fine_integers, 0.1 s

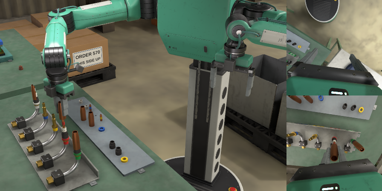R 685 -250 213, 0 0 -100, 13 99 0, 24. L 426 282 331, 0 0 -100, 0 100 0, 110. Base. Camera 1501 606 884, -75 -47 -47, -52 85 -1
68517,-24980,21302,2035,31345,-35,2401,42582,28177,33087,22,-31398,-10,11000,0,0,0

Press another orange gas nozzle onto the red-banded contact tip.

68554,-24977,20728,2033,31347,-36,28,42590,28192,33084,22,-31395,-18,11000,-2,5,4
